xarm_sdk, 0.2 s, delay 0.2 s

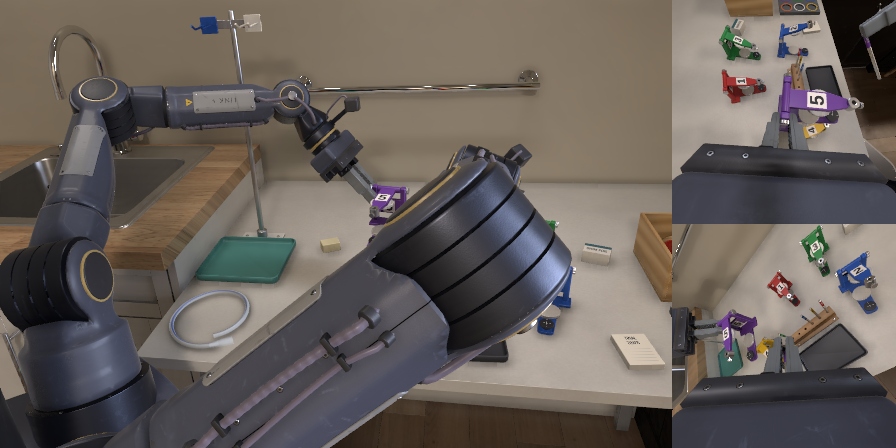R 606 62 213, 39 65 -66, 39 -76 -52, 5. L 593 280 195, 44 -50 -74, -75 -66 0, 11. Camera 111 -533 615, 40 80 -45, 88 -47 -7
right.set_servo_cartesian([606.2, 61.6, 213.4, -141.5, -32.9, 3.5])
right.set_gripper_position(36)
left.set_servo_cartesian([593.1, 279.9, 194.6, -179.7, -41.9, -48.9])
left.set_gripper_position(89)

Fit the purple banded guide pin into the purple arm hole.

right.set_servo_cartesian([578.7, 79.0, 248.9, -133.6, -43.8, 11.0])
right.set_gripper_position(0)
left.set_servo_cartesian([565.8, 250.4, 207.5, -179.5, -41.8, -65.6])
left.set_gripper_position(0)
